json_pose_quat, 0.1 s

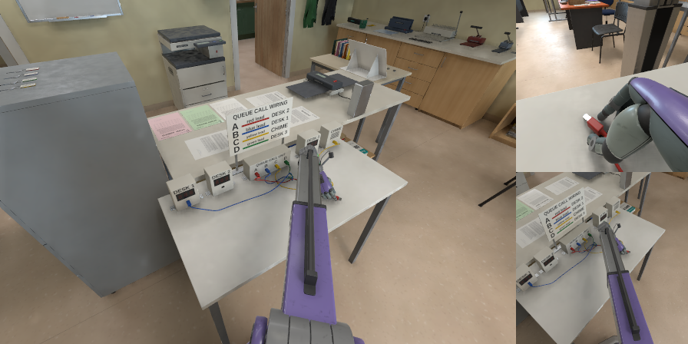R 410 -612 20, -36 -49 -79, -75 66 -6, 9, tips 15 28 122, 15 67 123, 6 36 87, -8 32 78, -18 32 70. Base. Camera 23 118 829, 60 -45 -66, -60 -80 0
{"arm": {"position": [0.410, -0.612, 0.020], "rotation": [0.280, 0.384, -0.866, 0.158], "gripper": 0.009, "thumb": [0.015, 0.028, 0.122], "index": [0.015, 0.067, 0.123], "middle": [0.006, 0.036, 0.087], "ring": [-0.008, 0.032, 0.078], "little": [-0.018, 0.032, 0.070]}, "base": [0.000, 0.000, 0.000]}

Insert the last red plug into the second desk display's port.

{"arm": {"position": [0.410, -0.612, 0.018]}}
